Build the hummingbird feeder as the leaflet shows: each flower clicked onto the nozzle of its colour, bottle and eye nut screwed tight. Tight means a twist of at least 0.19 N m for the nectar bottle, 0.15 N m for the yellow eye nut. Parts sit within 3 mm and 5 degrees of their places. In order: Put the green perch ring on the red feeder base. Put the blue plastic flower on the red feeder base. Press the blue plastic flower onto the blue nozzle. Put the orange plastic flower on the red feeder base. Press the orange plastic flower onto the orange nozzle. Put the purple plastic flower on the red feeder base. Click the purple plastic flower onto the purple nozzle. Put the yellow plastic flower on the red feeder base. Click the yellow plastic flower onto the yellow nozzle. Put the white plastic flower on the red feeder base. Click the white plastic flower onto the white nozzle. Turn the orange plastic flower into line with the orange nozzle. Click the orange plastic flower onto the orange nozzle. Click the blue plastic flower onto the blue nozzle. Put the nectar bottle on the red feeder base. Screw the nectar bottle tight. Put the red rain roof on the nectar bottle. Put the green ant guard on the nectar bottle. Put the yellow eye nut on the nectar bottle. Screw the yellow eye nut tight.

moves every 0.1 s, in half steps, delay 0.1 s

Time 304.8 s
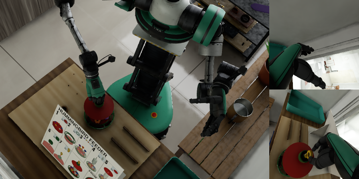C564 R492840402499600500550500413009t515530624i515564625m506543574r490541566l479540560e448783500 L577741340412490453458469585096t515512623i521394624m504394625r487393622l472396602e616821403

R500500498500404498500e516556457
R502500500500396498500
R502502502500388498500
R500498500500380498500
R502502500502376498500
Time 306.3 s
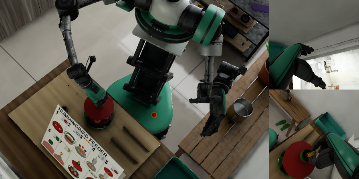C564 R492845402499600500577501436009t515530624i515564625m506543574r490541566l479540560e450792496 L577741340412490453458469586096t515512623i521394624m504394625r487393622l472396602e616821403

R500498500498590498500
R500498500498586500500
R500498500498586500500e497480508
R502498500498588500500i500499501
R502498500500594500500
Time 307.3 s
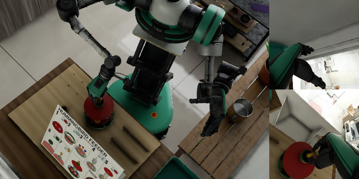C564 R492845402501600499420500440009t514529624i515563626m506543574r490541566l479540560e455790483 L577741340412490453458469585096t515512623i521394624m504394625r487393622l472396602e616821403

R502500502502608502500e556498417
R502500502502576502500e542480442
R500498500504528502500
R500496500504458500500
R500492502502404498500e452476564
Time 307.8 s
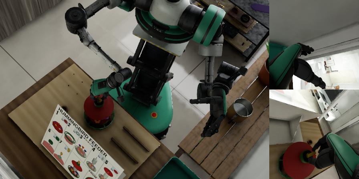C564 R492844402500600500403500477009t515530624i515563625m506543574r490541566l479540560e462788473 L577741340412490453458469585096t515512623i521394624m504394625r487393622l472396602e616821403

R498486504500382498500i499501500e439468590
R500482502500376500500t500501500i500501500e446476595
R502484502500374500500t499500500i500501500e454488598
R502486500500378498500e465494589
R500492500498390498500e480496562
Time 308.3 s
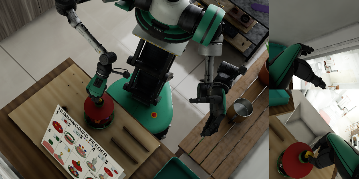C564 R492841402500600501476501403008t516530624i515563625m506544574r490541566l479540560e449783496 L577741340412490453458469585096t515512623i521394624m504394625r487393622l472396602e616821403

R498494500498402498500
R500500500498408498500
R498496498498410498500
R498498498498412498500
R500498500500410498500e509514469
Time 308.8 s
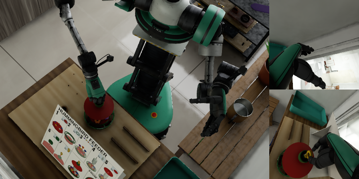C564 R492840402499600500549500413008t515530624i515563625m506544574r490541566l479540560e448783500 L577741340412490453458469585096t515512623i521394624m504394625r487393622l472396602e616821403

R502500500500404498500
R502498498500398498500
R502500498502390498500e539514415
R502500500502382498500
R502498500502376498500
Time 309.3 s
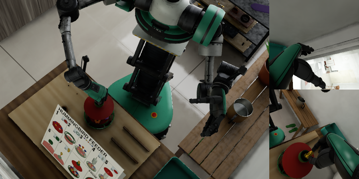C564 R492841402500600499600500497008t515530624i515563625m506544574r490541566l479540560e456788481 L577741340412490453458469585096t515512623i521394624m504394625r487393622l472396602e616821403

R502498500502390498500
R502496500502436500500e543490448
R502498502502478502500
hold
R498500502
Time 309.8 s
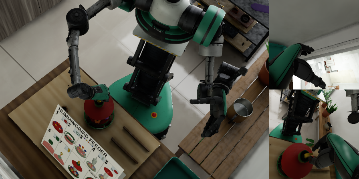C564 R492840402500600500588500547008t515530624i515563625m506544574r490541566l479540560e465788469 L577741340412490453458469585096t515512623i521394624m504394625r487393622l472396602e616821403

hold
R500502498500500500500
R500506498
R498512500498502500500
R498516502498510500500
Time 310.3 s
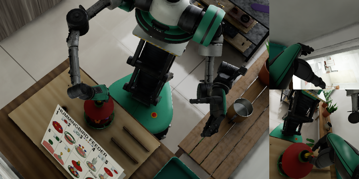C564 R492842402500600499589500546008t515530624i515563625m506544574r490541566l479540560e465788469 L577741340412490453458469585096t515512623i521394624m504394625r487393622l472396602e616821403

R498516502500528500500
R500512500500566500500
R500506500500600500500e442504581
R498502502500616500500
R498498502498616500500e448486595
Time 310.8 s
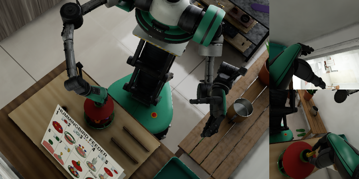C564 R492844402499600500599501483009t515530624i515564625m506544574r490541566l479540560e455790484 L577741340412490453458469586096t515512623i521394624m504394625r487393622l472396602e616820403

R500500502498610500500
R500498500498604500500
R500498500496596498500e481468552
R500498500496586498500i499499500
R502500500498582500500
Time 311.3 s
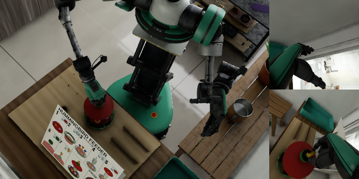C564 R492844402500600499548499412009t515530624i515564625m506543574r490541566l479540560e448783500 L577741340412490453458469585096t515512623i521394624m504394625r487393622l472396602e616821403

R502498500500584500500e500496502
R500498500500586500500
R498500500500592500500
R500500498500604500500
R500500498500614500500e528502424
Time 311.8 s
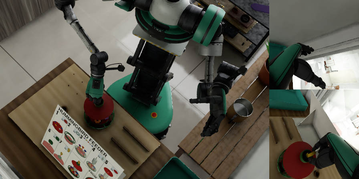C564 R492845402501600500469500405009t515530624i515564626m506543574r490541566l479540560e449784495 L577741340412490453458469585096t515512623i521394624m504394625r487393622l472396602e616821403

R500500498500618502500
R498498500502618502500
R500500500502618502500e557516407
R502500500502606502500t501501500e558502417
R502498502502572502500e542486446
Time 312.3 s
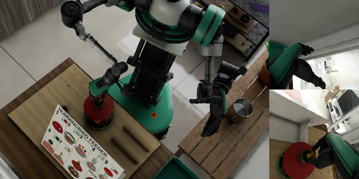C564 R492845402501600498405501469010t514529625i515564626m506543574r490541566l479540560e458786477 L577741340412490453458469585096t515512623i521394624m504394625r487393622l472396602e616820403

R500498502504520500500e516476479
R498496502504452500500t502502500
R500492500502402500500
R500486502500380500500
R500482502500376500500t501501499
